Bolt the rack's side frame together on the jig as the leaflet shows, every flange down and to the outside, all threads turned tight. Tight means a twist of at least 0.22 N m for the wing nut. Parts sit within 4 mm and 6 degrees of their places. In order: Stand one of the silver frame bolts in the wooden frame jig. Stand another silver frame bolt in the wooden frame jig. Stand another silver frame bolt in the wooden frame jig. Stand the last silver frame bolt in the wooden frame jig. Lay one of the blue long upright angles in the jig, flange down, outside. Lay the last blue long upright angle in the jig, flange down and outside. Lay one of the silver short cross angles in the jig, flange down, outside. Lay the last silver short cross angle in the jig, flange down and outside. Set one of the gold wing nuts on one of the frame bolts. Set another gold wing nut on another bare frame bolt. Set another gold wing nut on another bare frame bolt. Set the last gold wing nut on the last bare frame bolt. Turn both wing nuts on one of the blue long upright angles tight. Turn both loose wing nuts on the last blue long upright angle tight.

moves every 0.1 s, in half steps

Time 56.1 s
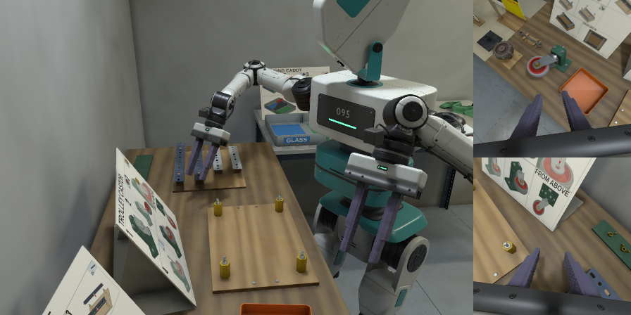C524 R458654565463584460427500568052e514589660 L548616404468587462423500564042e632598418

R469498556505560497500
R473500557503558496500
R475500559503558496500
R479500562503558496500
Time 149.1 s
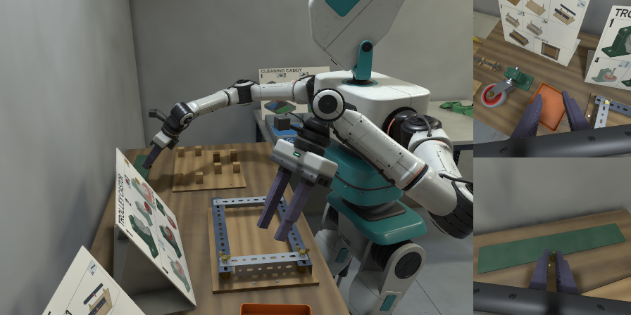C524 R412661603443580515526500597014e503605646 L510616423459587472443500582042e594598415

R578478432500470498500
R580480430500470498500
R580482430500470498500e512490519
R580486430500470498500e508486513
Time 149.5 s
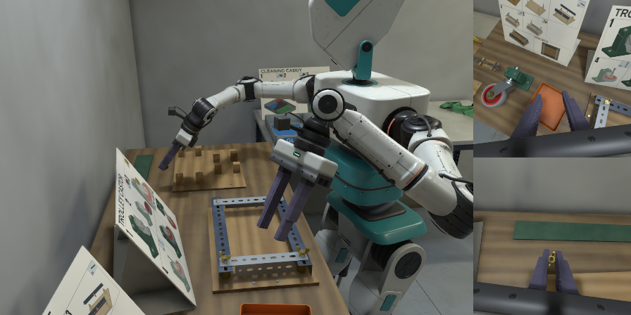C524 R429656588441580502503500600014e507603652 L510616423459587472443500582042e594598415

R582488432500470498500e505490507
R582490432500468498500
R582492430500468498500
R584496429500468500500
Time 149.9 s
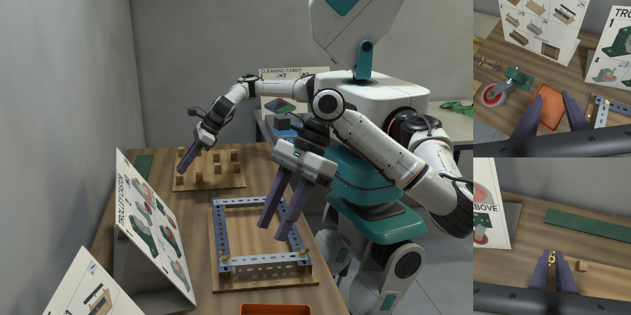C524 R447654573442581488480500598014e508602653 L510616423459586472443500582042e594598415

R584498427500470500500
R582500430500470498500
R582504432500472498500
R582508432500470498500e482508472
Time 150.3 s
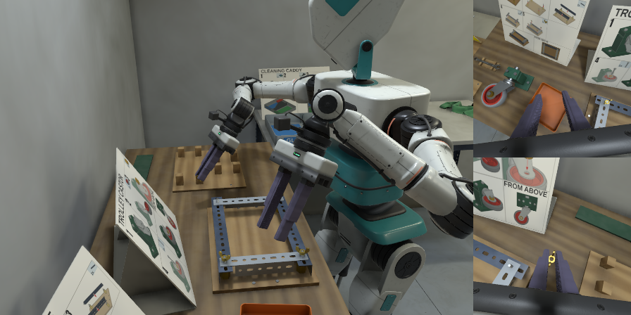C524 R465654558446581476459500591014e505604649 L510616423459587472443500582042e594598415

R581510434500468500500e482508470
R571510441500472500500e482508470
R559508453500478498500e485508474
R533504474500488498500
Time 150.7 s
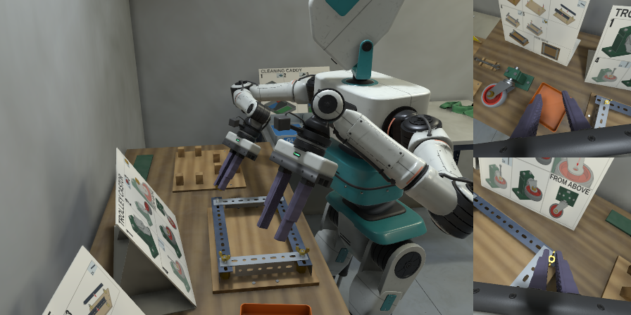C524 R481656545452581466441499581014e501605642 L510616423459587472443500582042e595598415

R511502493
hold
hold
R482504488
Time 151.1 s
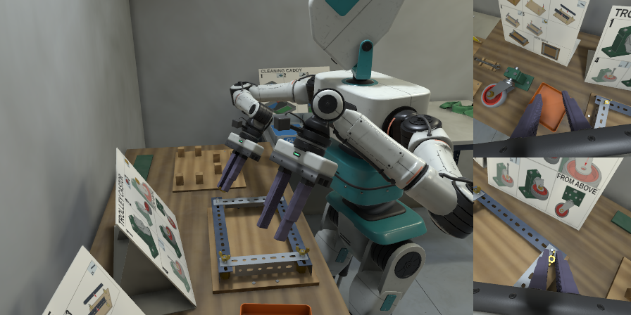C524 R483656544453581465440500580014e501606642 L510616423459586472443500582042e595598415

R469510478
R473514477
R484514486498498500500
R493514495
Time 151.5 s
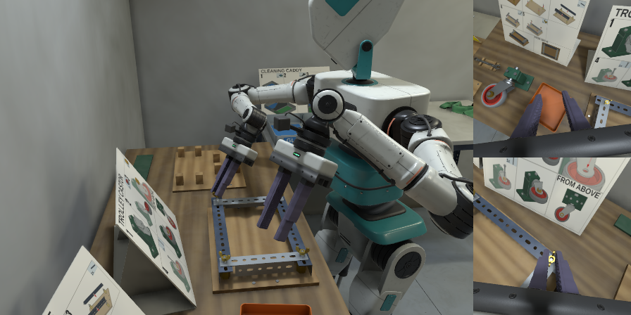C524 R477659540453581465440500580014e499607638 L510616423459587472443500582042e595598415

R498514500
R500514500
R500512500
hold
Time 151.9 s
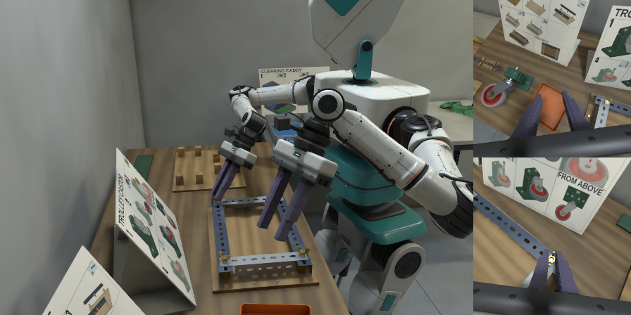C524 R477662540453581464439500580014e500609639 L510616423459586472443500582042e595598415

R500502500
hold
hold
R500500500500500500516
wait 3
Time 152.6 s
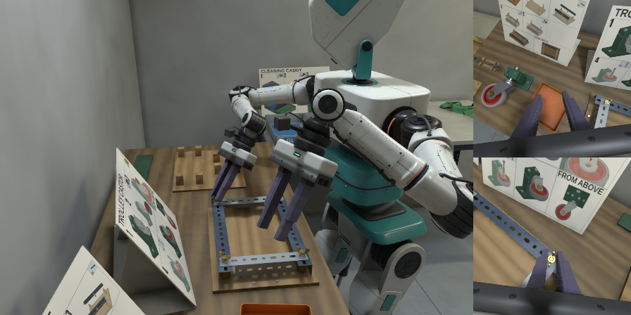C524 R477662540453581464439500580028e500609639 L510616423459586472443500582042e595598415

hold
hold
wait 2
R500472500 L475514511503516494500
R498444500502502500513 L451530524506532487500
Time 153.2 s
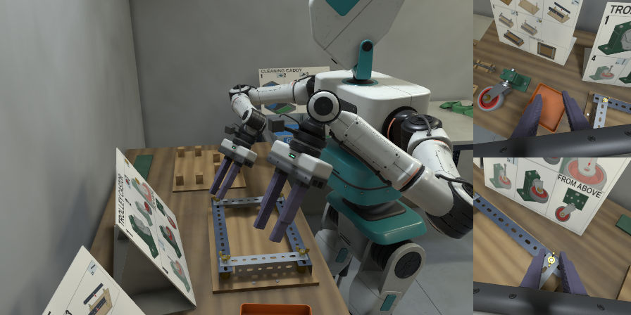C524 R477658540453581464440500580030e500608639 L507618425459588476450500587042e593599415

R498440500509506491500e481460474 L435542532508542485500
R500452502516508480500e475454463 L432548539508546483500
R500468502519510474500 L435556544506548481500
R502484504518512470500 L440558552504552479500
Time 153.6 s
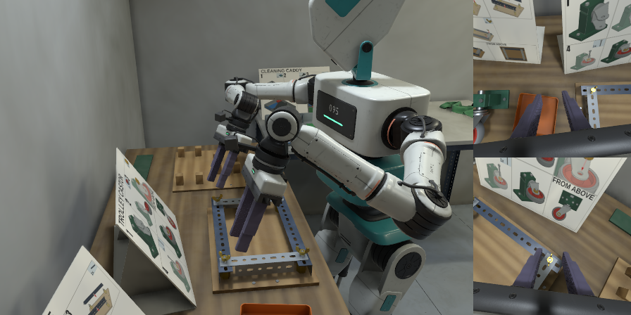C524 R477649540464591477445500583043e495600631 L492629434468594495483500599042e579602419

R502496504518512470500 L451560558502554480500
R504508502518512470500 L464562565499552478500
R504520501516512470500 L476564571497552478500
R504530502517512472500 L487564576496552480500
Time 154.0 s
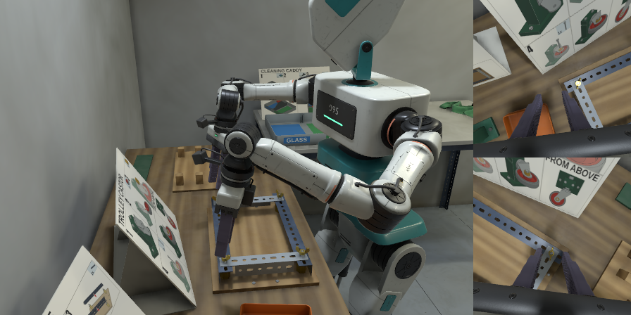C524 R478651541485599492453501588043e492598622 L485643449485599504524500597042e564604427

R504538502515510472500 L497566577494550481500e460508533
R504540502513510474500 L503564574492546483500e463500531
R502526502508506485500 L504554568492540485500
L507544554493532489500
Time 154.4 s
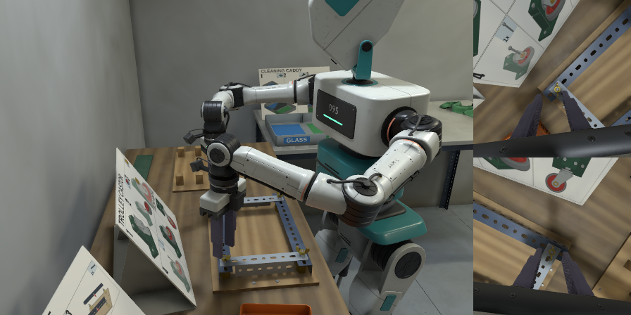C524 R478658541500600500458500591043e491600614 L486656464498600501554500584042e555605435

L506526530497518494500
R500500500 L501508510500506498500
hold
hold
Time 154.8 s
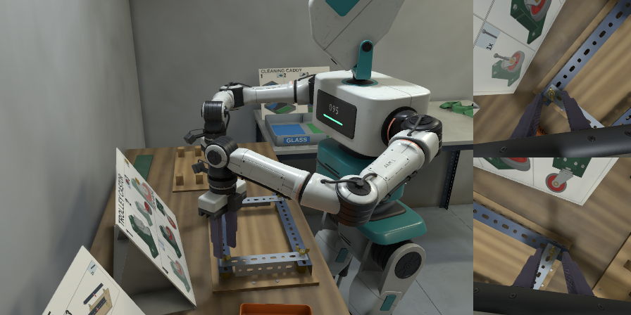C524 R478658541500600500458500591043e491600614 L486658466500600500559500581042e553606437

R500516500 L498514500
R500530500 L498528500
R500530500 L498530500
R500520500 L498520500
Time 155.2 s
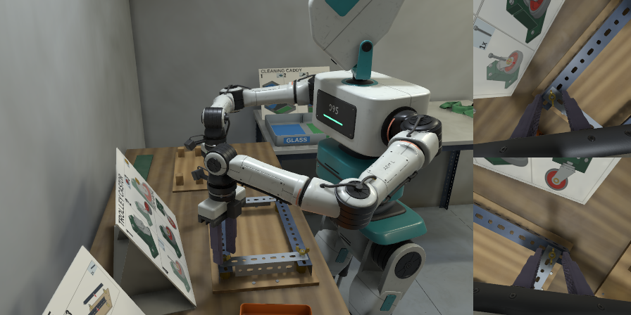C524 R478663541500600500458500591043e491602615 L486663466500600500558500581042e554608438

hold
hold
R500500500500500500460 L500500500500500500460
R500500500500500498460 L500500498500500500460
